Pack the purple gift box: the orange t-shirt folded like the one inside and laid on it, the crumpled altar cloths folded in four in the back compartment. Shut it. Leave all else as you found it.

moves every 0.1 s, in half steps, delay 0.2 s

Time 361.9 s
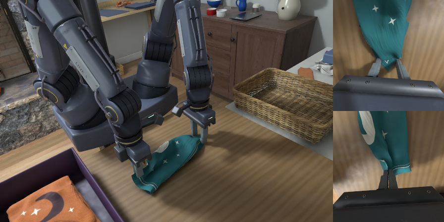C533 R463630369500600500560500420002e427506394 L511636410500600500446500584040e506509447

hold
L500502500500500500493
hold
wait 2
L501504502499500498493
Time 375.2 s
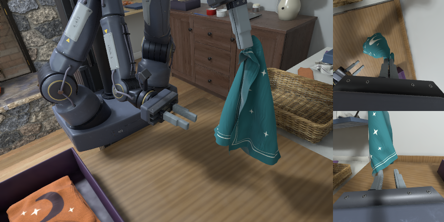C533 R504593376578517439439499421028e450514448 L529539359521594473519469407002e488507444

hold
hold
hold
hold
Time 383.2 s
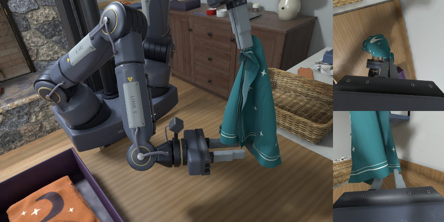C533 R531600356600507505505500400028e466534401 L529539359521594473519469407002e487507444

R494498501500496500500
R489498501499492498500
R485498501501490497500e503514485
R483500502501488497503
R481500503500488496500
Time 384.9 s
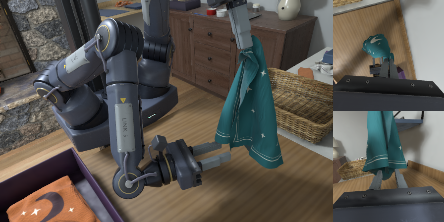C533 R521600356596499529529500404033e464540389 L529539359521594473519469407002e487506444

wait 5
R502500504
R505502504
R506502508501500497500
R507502510
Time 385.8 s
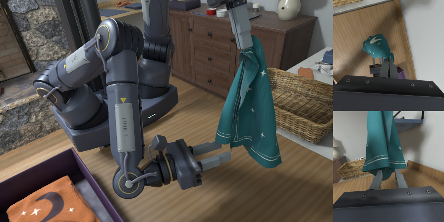C533 R521600356596499529529500404033e464540389 L529539359521594473519469407002e487506444

R510500511
R512500510
R514500509
R515500508
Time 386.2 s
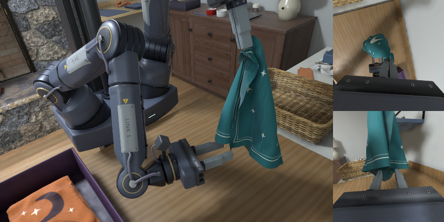C533 R524601358596498529529500404033e465541390 L529539359521594473519469407002e487506444

R515498508
R515498508
R517498507
R516498505
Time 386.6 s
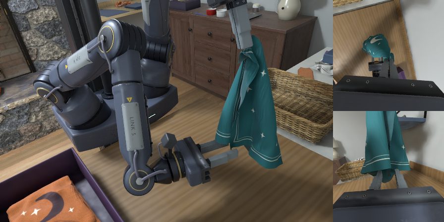C533 R527601359596498529529500404033e466541391 L529539359521594473519469407002e487506444

R513498504
R511498503
R506498503
hold
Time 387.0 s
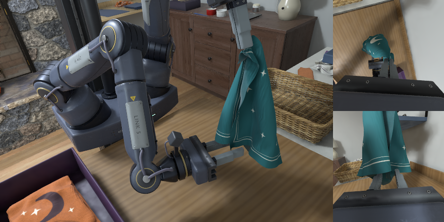C533 R530601360596498529529500404033e466541392 L529539359521594473519469407002e487506444

hold
hold
R493498499500502500491
R487498497500502500479
R487498497
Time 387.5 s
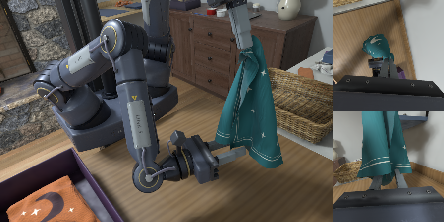C533 R531601360596498529529500404033e466541392 L529539359521594473519469407002e487506444

hold
hold
hold
hold
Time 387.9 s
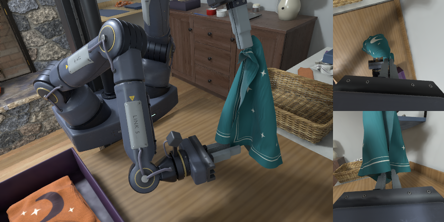C533 R529601360596498528528500404012e466541391 L529539359521594473519469407002e487506444

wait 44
R499498503498500501494
R499498503498500501494
R499498503500500500494
hold
hold
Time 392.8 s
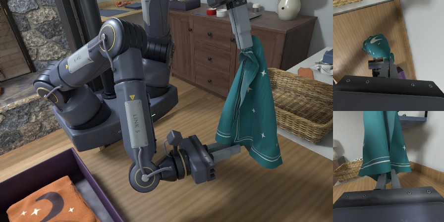C533 R529601360596498528528500404007e466540392 L529539359521594473519469407002e487506444

R498498501500500500495
hold
hold
hold
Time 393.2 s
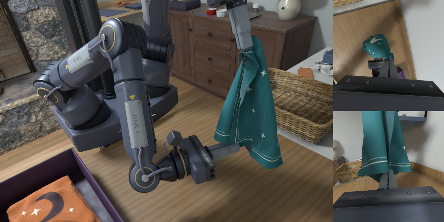C533 R529601360596498528528500404002e466540392 L529539359521594473519469407002e487506444

hold
hold
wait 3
R490498498497500504500 L500500509502506499500
R478498496497498506500 L502502512503512496500
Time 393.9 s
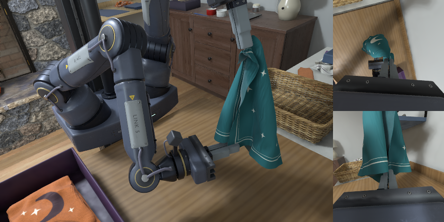C533 R529601360596498528528500404002e466540392 L529539359521594473519469407002e487506444

R470496495495498507500e497494504 L504502516503516496500
R469496496495500507500 L505502518503516496500
R470494498495500507500 L506502520504518495500
R467494497493498508500 L505502522506520495500
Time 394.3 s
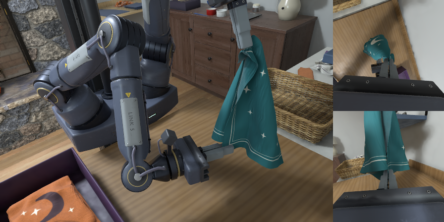C533 R524600359596504529529498404002e465538393 L530540362520594473509471405002e487505447

R465492498492498511500 L503504523506522495500
R464490500492498511500 L504504525506524495500
R465490502492498511500 L505502527506524495500
R464490505491498514500 L503504528506526495500
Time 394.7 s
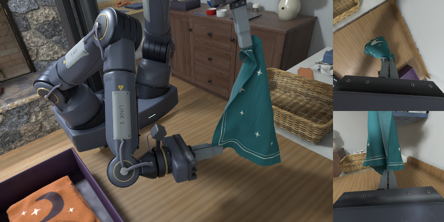C533 R517599358595512529530496405002e463534394 L531541366520595474493475403002e488503451

R463486508490498516500e496476527 L504504529506528495500
R464482509490498516500 L503504532506528495500
R464480509488498515500 L502506535508528494500
R463478512487498518500 L501506538508528494500
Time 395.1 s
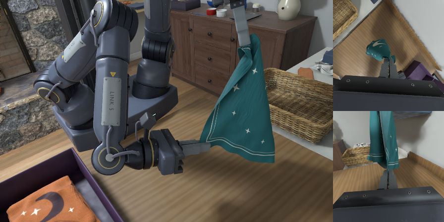C533 R510596359592524529532493406002e462529399 L532542372518595475473480406002e490500457

R464476514487498518500 L501506538508530494500
R465474516487498518500 L503504537508530494500
R468472517488498520500 L501506538508530494500
R469470518488496520500e489474553 L501506540508530494500
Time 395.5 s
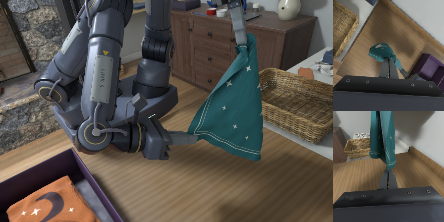C533 R502592361588539527534488407002e459522407 L533544379518596476452487413002e492498464

R469468518486496521500e491478556 L500506543508532494500
R472468519486496521500e489480557 L499504541506532495500
R473466521486498521500e486480561 L499506541506532495500
R473466521484498522500e487484563 L499506541508530494500
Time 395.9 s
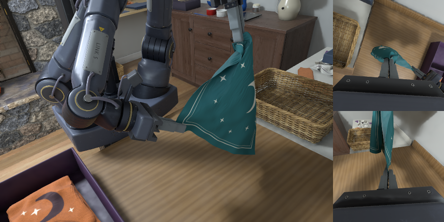C533 R496585365580554525538485409002e456516419 L533545387516596477433494426002e494497473

R473464523484498522500e487488563 L500506543508532494500
R475464522484496522500e488494560 L500506543509532495500
R479466520486496521500 L499506541507530496500
R480464522486496521500 L497506542506530495500
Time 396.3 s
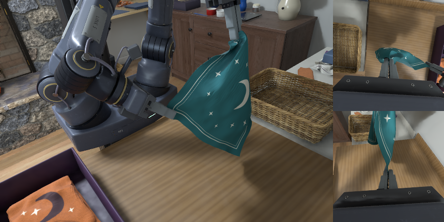C533 R491578369570568519542481411002e453514432 L534547396515597479418500443002e497496481

R481464524484498522500 L497504542506530495500
R483464524484498522500 L497504542506530495500
R486462525486498521500 L496506540506530495500
R488464524488496520500 L496506540507528496500
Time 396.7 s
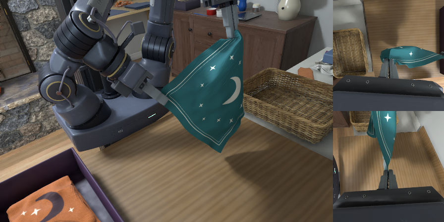C533 R487571374558580512547479414002e451514445 L534548404514597480408506462002e499496490

R490464523488496520500 L495504539507526496500
R490466523488498520500 L497504538506526495500
R490466525488498520500 L496504536504526495500
R492468524487498518500e505518531 L495504534505524497500
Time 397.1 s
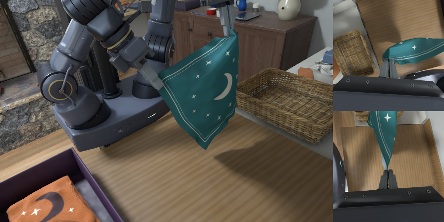C533 R485563379546589505551479417002e450516453 L534550412514597482402510482002e501498498

R494468523489498517500e503516528 L496504531505522497500
R496470522489498517500e490506525 L496504531505522497500
R495472521489496514500 L495502530504520498500
R495474521491496514500 L494502528504520498500
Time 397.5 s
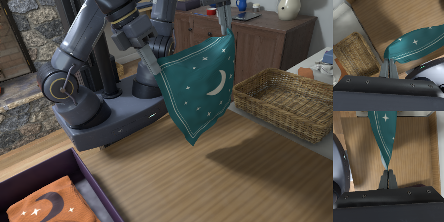C533 R484557384533594498555479419002e450519460 L533551419513598483401513499002e503499504

R497478520492498511500 L494502523503516496500
R498480517492500511500 L495502521503514496500
R497486511 L496500513504510498500
R497494504
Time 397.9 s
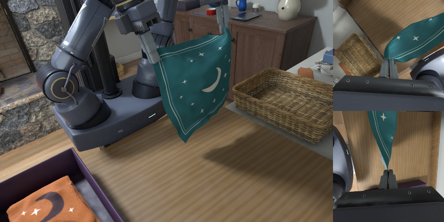C533 R484552388525597492558479422002e449521463 L533552424512598483402514511002e505501509

L497498499500500500500
hold
hold
hold
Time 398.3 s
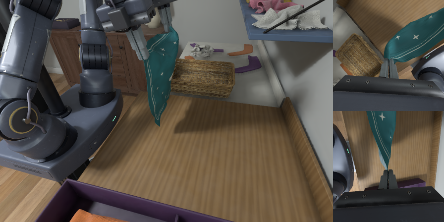C539 R485548357524597508594479473002e411517396 L501548416519598494414514451002e428497466

L496498497
R496498497500498500500
L496498497
hold
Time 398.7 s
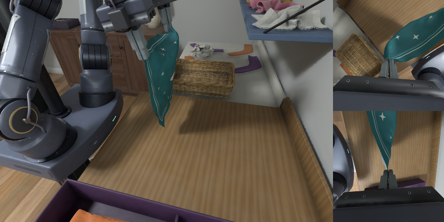C539 R485548357524597508594479473002e411517395 L501548416520598494414514451002e428497466

hold
hold
hold
hold
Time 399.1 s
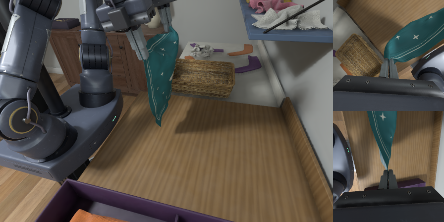C539 R485548357524597508594479474002e411517395 L501548416520598494414514451002e428497466

hold
hold
hold
hold
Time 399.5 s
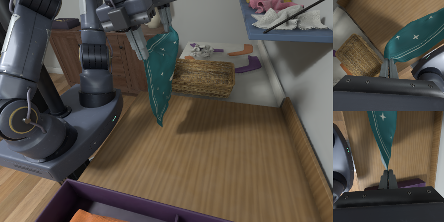C539 R485548357524597508594479474002e411517395 L501548416520598494414514451002e428497466

hold
hold
hold
hold
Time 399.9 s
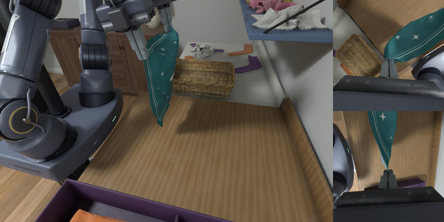C539 R485548357524597508594479474002e411517395 L501548416520598494414514451002e428497466

hold
hold
R494500499 L494500499504508501500
R492500499500500502500 L492500501506516501500
R490500498 L490502500508522499500
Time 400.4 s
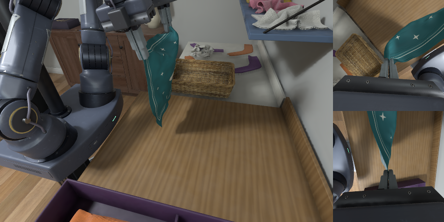C539 R485548357524597508594479474002e411517395 L501548416519598495413514452002e428497466

R490498498500500502500 L489502502510526500500
R488498500500500502500 L489502502510530502500
R488498500499500504500 L489504502512532502500
R486500500e501506506 L489504504512534502500
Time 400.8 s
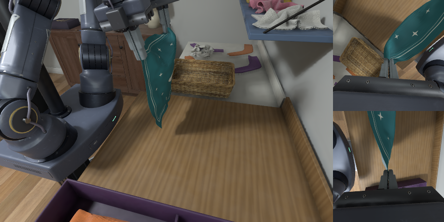C539 R483548357522597508594480474002e410517396 L499549416518598497406516470002e428497466

R486500500499500504500e506512509 L489504504514534500500
R486500500 L487504504514536500500
R488500500499500504500 L487504502514536502500
R486498500 L487502504512534502500
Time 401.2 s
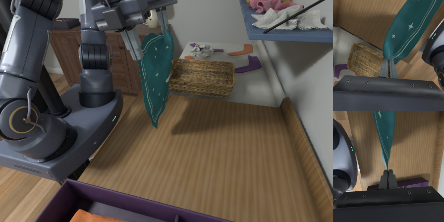C539 R481548357520598507595483473002e411518397 L498550418517599503402517496002e428497466

R488498500499500504500 L489504504512532502500
R488500500 L489504502510530500500
R488500498500500502500 L490502500510528502500
R488500498500500502500 L489502502508524501500
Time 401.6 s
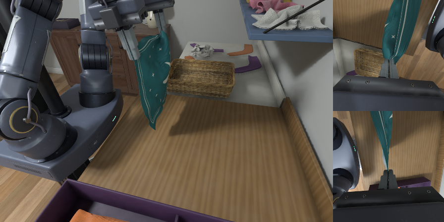C539 R479548358517598507595485473002e410518397 L496551418517598507403515521002e428497466

R490498498 L491502503508520501500
R494498501500500502500 L496500501504512499500
hold
L496498497500500500500
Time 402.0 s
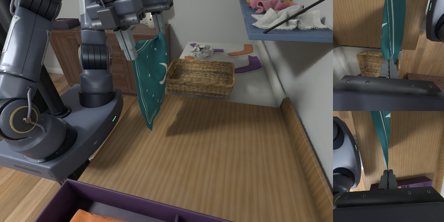C539 R477548358516599506595486473002e409518397 L495552419517598509407513535002e427498467

R498500498
L498498498
hold
hold
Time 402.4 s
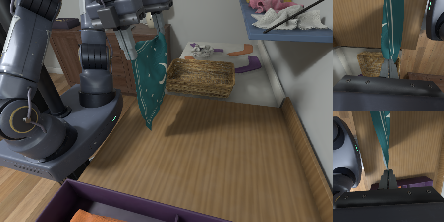C539 R477548358516599506595486473002e409518397 L495551419517598509407513535002e427498467

hold
hold
hold
hold
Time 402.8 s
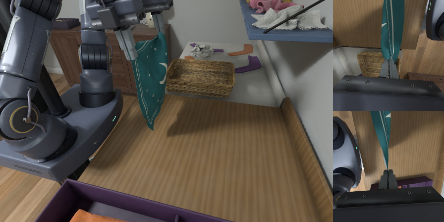C539 R477548358516599506595486473002e409518397 L495551419517598509407513535002e427498467

hold
hold
hold
hold
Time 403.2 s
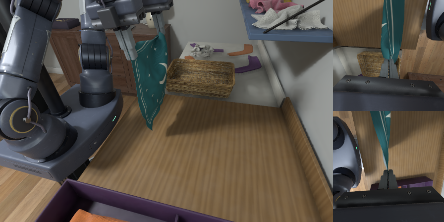C539 R477548358516599506595486473002e409518397 L495551419517598509407513535002e427498467

hold
R498498502498500500500 L496506499500502500500
R497498504496500501500 L496516501498504502500
R497500508494502501500 L495524503495504503500
R496500509492502501500 L495528503495504503500
R494500509491500503500 L493528503495504503500
R494498509491500503500 L493530505493506505500
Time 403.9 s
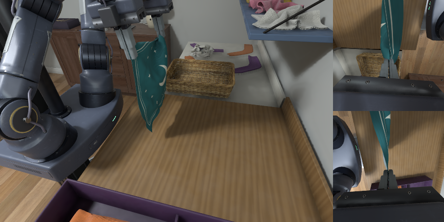C539 R477548359515599503595486473002e409520399 L494555420516599507408512537002e427498468

R496498509491502503500 L493532503493506505500
R496498509491502503500 L493534503493506503500
R496500509491500503500 L495530503495506503500
R496500509492500501500 L495528503495506503500e503504509
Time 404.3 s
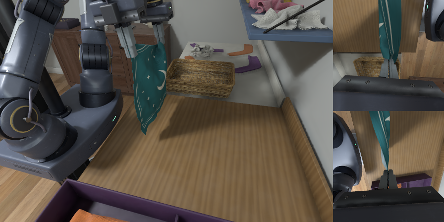C539 R477548362513599496595486473002e409523401 L493562421513599502409511540002e426499470

R497500508494502501500 L495524503495504503500
R497500506494502501500 L496518501
L496510501498502502500
hold
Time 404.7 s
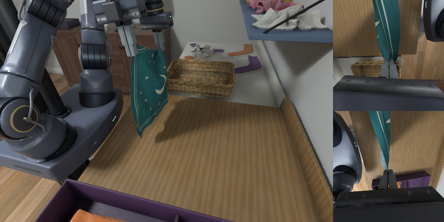C539 R477548364512599491595486473002e408525403 L493568422510599498410510543002e426499471

L498498498500500500500
L498498498
hold
hold
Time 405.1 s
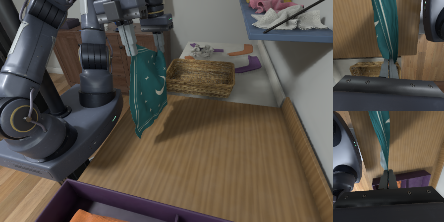C539 R477548364512599489595485473002e408525403 L493569422510599497410510543002e426499471

hold
hold
hold
hold
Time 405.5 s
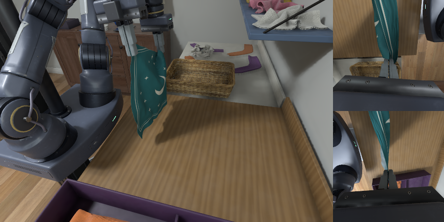C539 R477548364512599489595485473002e408525403 L493569422510599497410510543002e426499471

hold
hold
R495502491502500502500 L497504491
R495508485e497488491 L495508485
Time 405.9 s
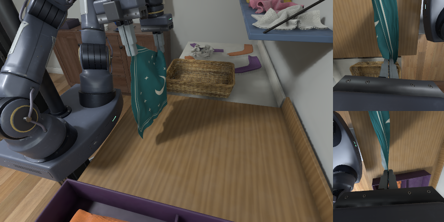C539 R477548364512599489595485473002e408525403 L493569422510599497410510543002e426499471

R496512479502498502500 L496510479502500502500
R494512477501498504500 L496512479
R495514473503500505500 L496514477500500502500
R495518473503500505500e502484486 L494514475500502502500
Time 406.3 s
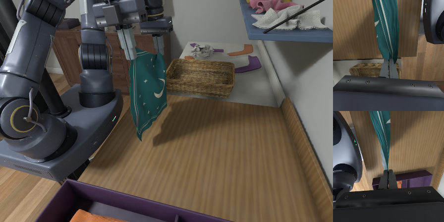C539 R476550360510599491596488473002e409523402 L492571418509600498410509543002e427498467

R493518470503500505500e503482484 L495514473
R493520468503500507500e508486487 L495516471502500502500
R496522465503500505500e516490489 L496516467501498504500
R500522465505498505500 L500514467501498504500
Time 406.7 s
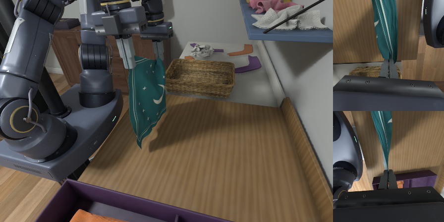C539 R475555354506600493596493473002e410520399 L492575413507600498410507544002e429496462

R505524462505498505500 L506514465501498506500
R509526461505500505500 L511514463501498506500
R513528462506500503500 L517516464501498506500
R516526466506500503500 L517516471501496504500
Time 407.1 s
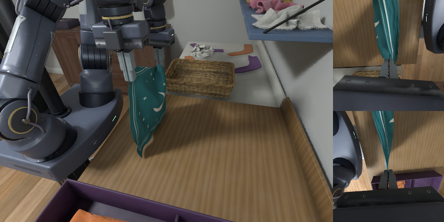C539 R477560347502600497596497473002e415518396 L493578406503600499409503542002e433493451

R519528473506500503500 L520516477
R520528477 L520518481500496502500
R519530483 L521520485500496502500
R521530483 L522520488500494500500
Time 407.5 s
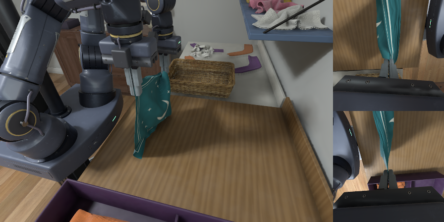C539 R481566341500600500596500473002e422517392 L498582401500600500408500540002e438492440

R523530484 L524520488500494498500
R525528486 L524520488
R524528488 L524522488500496500500
R524526488 L526520490500494500500
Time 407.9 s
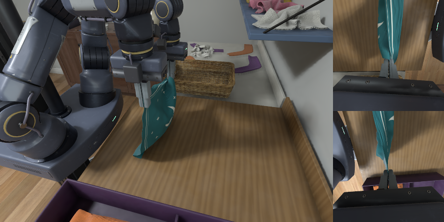C539 R486573338500600500596500473002e428519390 L503587398500600500407500536002e442493433

R524526490 L524520490
R524526492 L524518492500496500500
R524524492 L523518494
R522522492 L523518496500496500500
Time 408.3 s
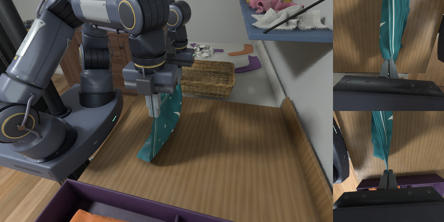C539 R492579336500600500596500473002e434522389 L509591396500600500406500533002e448495427

R519518495 L521516496e517510475
R515516497 L517514497500498498500
R509508497 L509506497500498498500
R502502498
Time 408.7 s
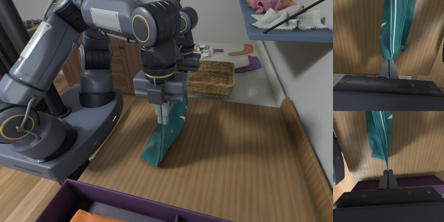C539 R496583335500600500596500473002e438524387 L513595395500600500405500531002e451497422

hold
hold
hold
hold
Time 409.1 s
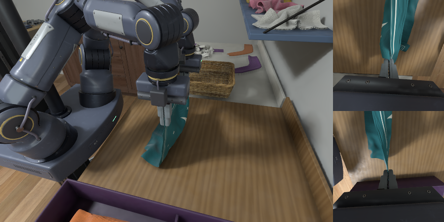C539 R497583335500600500596500473002e439524387 L514595395500600500405500531002e452497422

hold
hold
hold
hold
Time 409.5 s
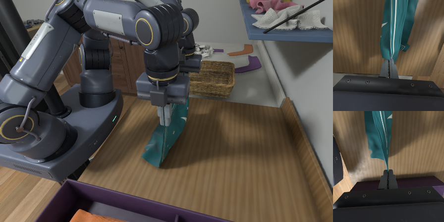C539 R497583335500600500596500473002e439524387 L514595395500600500405500531002e452497422

hold
R500484502498500500500 L498488500494500501500
R503468505496500497500 L500476500489500504500
R507456507496500497500 L500468500485498505500
R509452508496500497500 L500468498483498505500
